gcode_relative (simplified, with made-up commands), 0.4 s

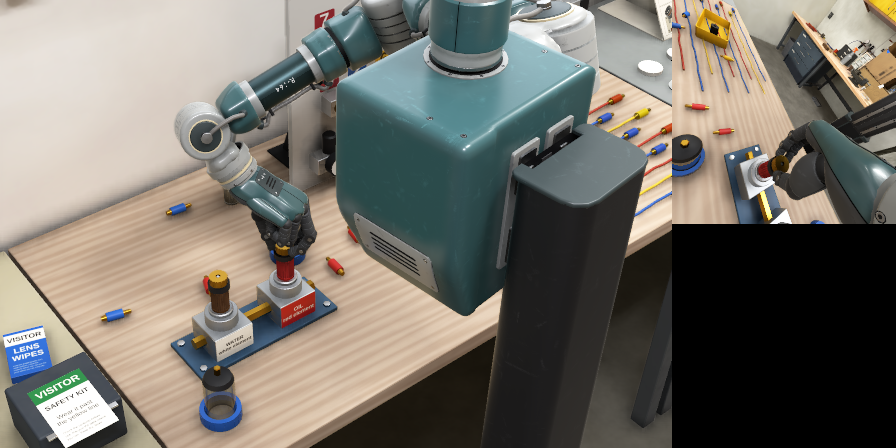R 408 -75 139, -1 0 -100, -84 -55 1, 17, tips 14 31 124, 23 63 125, 6 63 124, -10 41 58, -22 40 53. Base. Camera -480 708 1136, 55 -55 -63, -71 -71 1

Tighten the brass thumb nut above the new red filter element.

G91 G1 X-0.7 Y-0.6 Z-0.1 A-0.3 B0.2 C-47.6 S1.6
M100 (thumb) -0.8 -1.1 0.0
M100 (index) -0.1 0.6 0.0
M100 (middle) 0.3 0.0 0.2
M100 (ring) 0.1 0.6 -1.4
M100 (little) -0.5 1.1 -2.0
